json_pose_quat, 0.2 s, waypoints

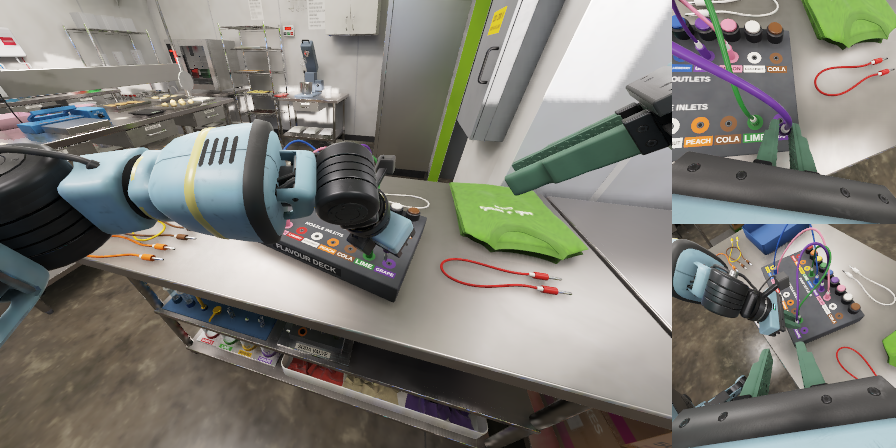R 416 -185 1194, 44 52 -73, 76 -65 -1, 32. L 530 -97 1000, 43 -41 -80, -70 -72 -1, 14. Base. Head 0 37. Camera 214 -1 1285, 80 0 -60, 0 -100 0
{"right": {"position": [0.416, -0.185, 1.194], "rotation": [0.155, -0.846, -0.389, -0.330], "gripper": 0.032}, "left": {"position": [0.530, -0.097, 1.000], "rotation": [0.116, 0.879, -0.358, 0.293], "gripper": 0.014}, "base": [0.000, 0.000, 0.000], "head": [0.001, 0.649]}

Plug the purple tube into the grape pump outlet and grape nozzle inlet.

{"right": {"position": [0.400, -0.203, 1.192], "rotation": [0.181, -0.809, -0.454, -0.326]}, "left": {"position": [0.545, -0.109, 0.992], "rotation": [0.117, 0.878, -0.359, 0.293], "gripper": 0.000}, "head": [-0.002, 0.649]}
